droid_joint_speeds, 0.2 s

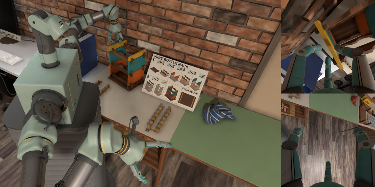R joints 53 81 -25 141 113 -92 137, 408 -306 397, 61 26 -75, 56 -81 18, 142, tips 0 -82 147, 71 41 147, -71 41 147. L joints 102 104 -85 84 -141 119 -105, 248 739 314, 12 15 -98, 74 -67 -1, 39, tips 0 28 146, 24 -14 147, -24 -14 146. Torso joints 496. Base. Camera 323 -710 1020, 7 76 -64, 100 -4 6

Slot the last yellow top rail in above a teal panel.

[0.05, 0.03, -0.08, 0.01, -0.03, 0.05, -0.02, 0.00, 0.000, 0.000, 0.000, 0.000, 0.000, 0.000, 0.000, 0.000, 0.000, -0.30, -0.02, 0.74, 0.15, -0.47, 0.79, -0.40, 0.61, 0.000, 0.041, 0.000, 0.038, -0.019, -0.001, -0.035, -0.018, 0.003, 0.003, 0.000, 0.000, 0.00]
